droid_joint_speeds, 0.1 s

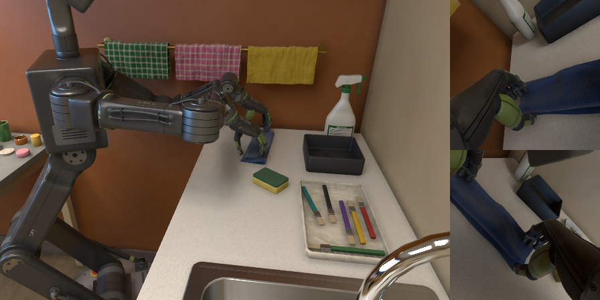R joints 88 30 -98 102 44 -81 93, 552 -108 949, 7 -2 -100, 97 -24 7, 44, tips 15 18 125, 21 76 125, 4 76 126, -13 76 122, -28 79 109. L joints 51 0 -28 74 8 -80 19, 650 59 947, 8 4 -100, -99 14 -8, 44, tips 15 -18 124, 21 -76 126, 4 -76 126, -13 -77 122, -27 -78 110. Torso joints 441. Base. Camera 176 -1070 1483, 25 85 -46, 96 -28 0

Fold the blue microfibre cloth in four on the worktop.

[-0.02, 0.00, -0.01, 0.00, -0.04, 0.04, -0.01, 0.54, 0.000, 0.000, 0.000, 0.000, 0.000, 0.000, 0.000, 0.000, 0.000, 0.000, 0.000, 0.000, 0.000, 0.000, 0.000, -0.01, 0.02, -0.02, 0.04, 0.02, -0.02, 0.01, 0.54, 0.000, 0.000, 0.000, 0.000, 0.000, 0.000, 0.000, 0.000, 0.000, 0.000, 0.000, 0.000, 0.000, 0.000, 0.000, 0.001, 0.000, 0.000, 0.00]
